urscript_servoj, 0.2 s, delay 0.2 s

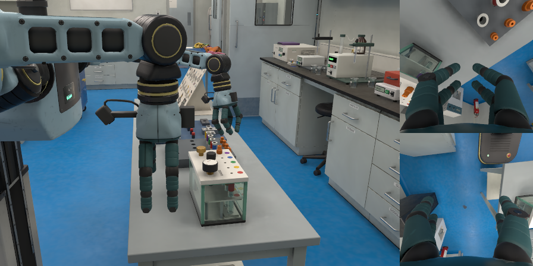R joints 23 109 -15 124 -71 88 117, 350 -383 279, 0 0 -100, 0 100 0, 112, tips 19 -66 131, 19 66 131, -19 66 131, -19 -66 131. L joints 86 56 -93 89 93 -69 -101, 552 259 153, 16 -21 -97, 68 73 -5, 21, tips 18 18 131, 19 -19 131, -19 -18 131, -19 18 131. Torso joints 729. Base. Camera 375 -918 540, 6 95 -32, 100 -7 0
servoj([0.3941, 1.8975, -0.2549, 2.1568, -1.2326, 1.5311, 2.0454]) # right
rq_move(0) # right
set_thumb([0.019, -0.066, 0.131]) # right
set_index([0.019, 0.066, 0.131]) # right
set_middle([-0.019, 0.066, 0.131]) # right
set_ring([-0.019, -0.066, 0.131]) # right
servoj([1.5005, 0.9748, -1.6262, 1.5496, 1.6268, -1.2074, -1.7577]) # left
rq_move(208) # left
set_thumb([0.018, 0.018, 0.131]) # left
set_index([0.019, -0.019, 0.131]) # left
set_middle([-0.019, -0.018, 0.131]) # left
set_ring([-0.019, 0.018, 0.131]) # left
set_torso([0.729])
set_base([0.000, 0.000, 0.0000])

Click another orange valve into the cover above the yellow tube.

servoj([0.3938, 1.8972, -0.2606, 2.1589, -1.2365, 1.5264, 2.0461]) # right
servoj([1.4302, 0.9796, -1.6799, 1.3158, 1.5904, -1.1173, -1.7223]) # left
rq_move(207) # left
set_thumb([0.018, 0.019, 0.131]) # left
set_ring([-0.019, 0.017, 0.131]) # left
set_torso([0.730])
